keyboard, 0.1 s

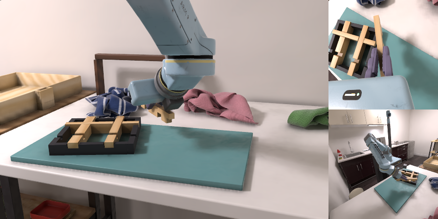R -21 204 734, -33 61 72, 91 -1 42, 11. Camera 294, -1 29 96, 100 3 0

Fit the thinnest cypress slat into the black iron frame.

> a10 r1 s3 q4 x11
